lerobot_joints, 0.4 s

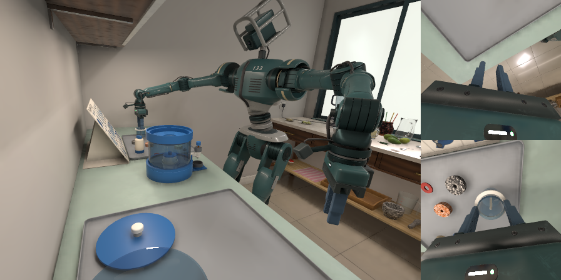R joints 67 63 -79 56 -93 76 -3, 483 -556 88, 0 0 -100, -9 -100 0, 56. L joints 96 61 -121 43 -69 75 -77, 482 614 152, 0 0 -100, -82 -57 0, 25. Torso joints 430. Base. Camera 920 743 407, -59 -75 -28, -79 60 6
{"right_j1.pos": 67.0, "right_j2.pos": 63.3, "right_j3.pos": -78.7, "right_j4.pos": 56.2, "right_j5.pos": -93.2, "right_j6.pos": 76.3, "right_j7.pos": -2.6, "right_grip.pos": 51, "left_j1.pos": 95.8, "left_j2.pos": 60.7, "left_j3.pos": -120.8, "left_j4.pos": 43.1, "left_j5.pos": -68.7, "left_j6.pos": 74.7, "left_j7.pos": -76.7, "left_grip.pos": 23, "t1.pos": 430.1, "forward.pos": 0.0, "left.pos": 0.0, "turn_left.pos": 0.0}

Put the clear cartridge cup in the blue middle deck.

{"right_j1.pos": 71.1, "right_j2.pos": 64.6, "right_j3.pos": -78.0, "right_j4.pos": 72.5, "right_j5.pos": -96.1, "right_j6.pos": 82.8, "right_j7.pos": 11.8, "right_grip.pos": 42, "left_j1.pos": 95.7, "left_j2.pos": 60.7, "left_j3.pos": -120.8, "left_j4.pos": 43.1, "left_j5.pos": -68.7, "left_j6.pos": 74.7, "left_j7.pos": -76.7, "left_grip.pos": 23, "t1.pos": 430.1, "forward.pos": 0.0, "left.pos": 0.0, "turn_left.pos": 0.0}
